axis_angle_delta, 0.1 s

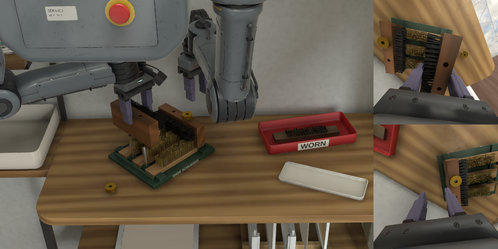R 437 -133 154, -1 0 -100, -74 68 1, 43. L 299 15 176, 0 0 -100, -73 68 0, 55. Base. Camera -925 -237 985, 82 8 -57, 7 -100 -5

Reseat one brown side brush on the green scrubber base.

right position: 0.0 0.0 0.0
left position: 0.0 0.0 -0.5; rotation: -0.79 -0.59 0.13 0.1; gripper: 4.6
